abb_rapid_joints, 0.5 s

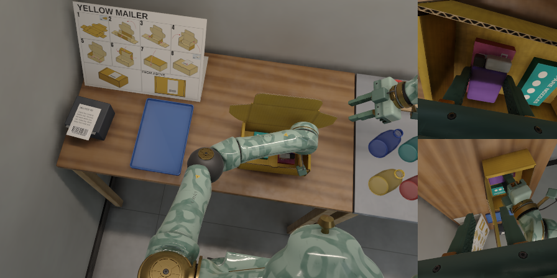R joints 81 34 -61 63 136 -104 -34, 601 -178 230, -3 62 -79, -100 -4 1, 38. L joints 74 0 -88 65 83 -93 99, 533 -37 35, 21 1 -98, -4 100 0, 50. Torso joints 319. Base. Camera 87 168 1179, 36 5 -93, 15 -99 1
T_ROB_R: MoveAbsJ [80.8,33.7,-60.5,62.7,136.2,-104.0,-34.0], vmax, fine, tool0;
T_ROB_R: g_MoveTo 38.4;
T_ROB_L: MoveAbsJ [73.5,-0.3,-88.3,65.4,83.1,-93.0,99.4], vmax, fine, tool0;
T_ROB_L: g_MoveTo 49.6;
Set_torso [319.5];
Set_base [0.0,0.0,0.0];

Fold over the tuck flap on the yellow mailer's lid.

T_ROB_R: MoveAbsJ [80.8,33.8,-60.5,62.8,136.1,-104.0,-34.0], vmax, fine, tool0;
T_ROB_L: MoveAbsJ [74.8,0.7,-87.9,68.4,85.1,-95.6,101.7], vmax, fine, tool0;
T_ROB_L: g_MoveTo 61.6;
